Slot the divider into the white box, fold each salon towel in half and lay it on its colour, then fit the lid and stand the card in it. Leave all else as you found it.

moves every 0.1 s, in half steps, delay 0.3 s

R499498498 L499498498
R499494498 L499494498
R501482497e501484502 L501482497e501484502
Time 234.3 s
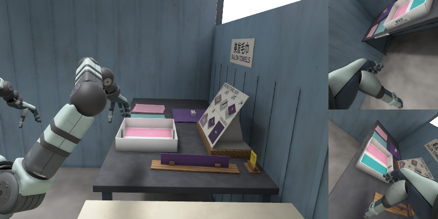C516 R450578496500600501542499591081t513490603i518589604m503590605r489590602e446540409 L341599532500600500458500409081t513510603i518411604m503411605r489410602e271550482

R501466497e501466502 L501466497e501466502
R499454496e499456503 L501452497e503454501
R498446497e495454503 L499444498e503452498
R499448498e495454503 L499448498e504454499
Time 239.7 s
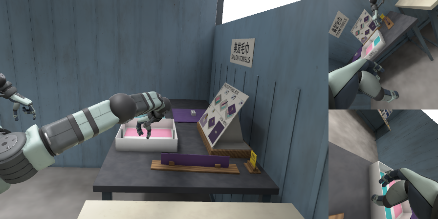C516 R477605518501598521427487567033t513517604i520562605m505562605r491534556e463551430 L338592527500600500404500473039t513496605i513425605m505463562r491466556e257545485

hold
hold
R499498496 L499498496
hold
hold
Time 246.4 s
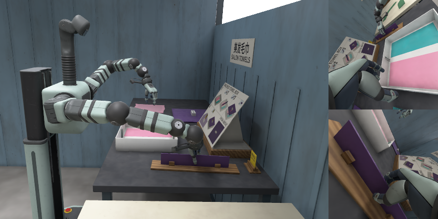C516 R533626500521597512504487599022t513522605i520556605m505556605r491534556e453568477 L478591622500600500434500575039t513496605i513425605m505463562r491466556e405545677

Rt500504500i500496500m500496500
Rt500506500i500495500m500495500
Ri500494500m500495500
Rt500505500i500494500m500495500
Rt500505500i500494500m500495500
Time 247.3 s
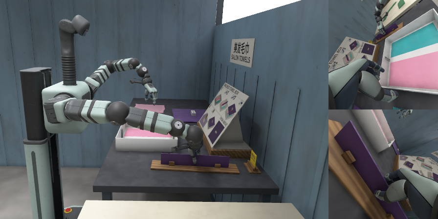C516 R532626500521597512504487599006t513530605i520548606m505549606r491534556e453568477 L478591622500600500434500575039t513496605i513425605m505463562r491466556e405545677

R496460501t502521491i497490495m499492495r500500498
R492432505t504533481i496484491m499487490
R485414517t505534479i496482491m499485490r500500497
R473414532500498500500t506534479i496481490m499484490
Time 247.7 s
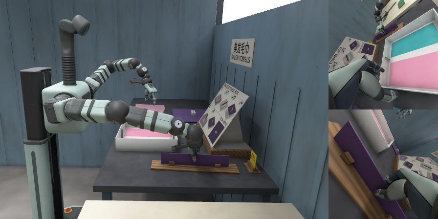C516 R532623500521597512504487599000t513532605i520544606m505545606r491534556e453568477 L478592622500600500434500575039t513496605i513425605m505463562r491466556e405545677

R462430549r500500498
R452456562500498500500t505532480r500500498
R444478575500496500500r500500498
R438492584e477472484
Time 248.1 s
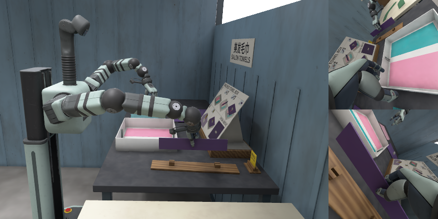C516 R529607505521597512503487599000t513534604i520545605m505545605r491534553e449555475 L478591622500600500434500575039t513496605i513425605m505463562r491466556e405545677

R436498588500498500500r500500498e482482488
R434498589500498500500e487484494
R433500592500496500500e494486502
R435500590r500501498
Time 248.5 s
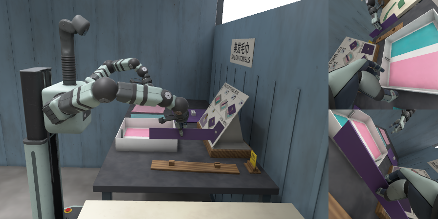C516 R517603522521597512502487599000t513534604i520544605m506545605r491534551e443545471 L478591622500600500434500575039t513496605i513425605m505463562r491466556e405545677

R439500586500498500500
R439502583500498500500
R438502584500496500500
R437502587r500501499
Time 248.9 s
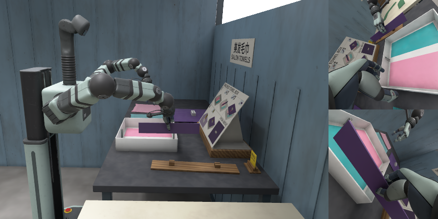C516 R503603542521597513500487599000t513534604i520544605m506545605r491534549e440541470 L478591622500600500434500575039t513496605i513425605m505463562r491466556e405545677

R436502588
R437504587500498500500e517494541
R439502586500496500500
R447502573
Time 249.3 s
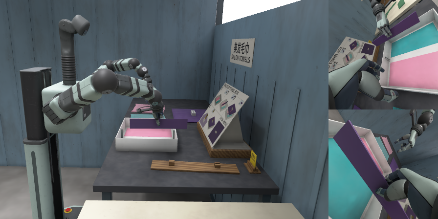C516 R490604560521597513498488599000t513535604i520544605m506545605r491535547e442538476 L478592622500600500434500575039t513496605i513425605m505463562r491466556e405545677

R459502553
R474500529
R488498510
hold
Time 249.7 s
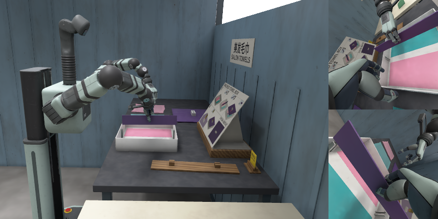C516 R479605578520597513496488599000t513535604i520544605m506545605r491536547e445536486 L478592622500600500434500575039t513496605i513425605m505463562r491466556e405545677

hold
hold
hold
hold
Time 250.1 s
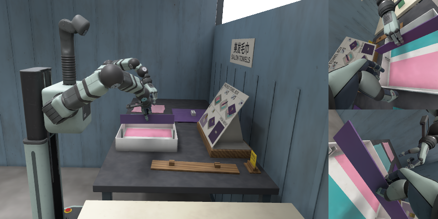C516 R476605580520597513496488599000t513535604i520544605m506545605r491536547e445535489 L478592622500600500434500575039t513496605i513425605m505463562r491466556e405545677

R499500496
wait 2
R499498498
hold
R499498498502500499500
R501502502502500496500
R502504503503502493500
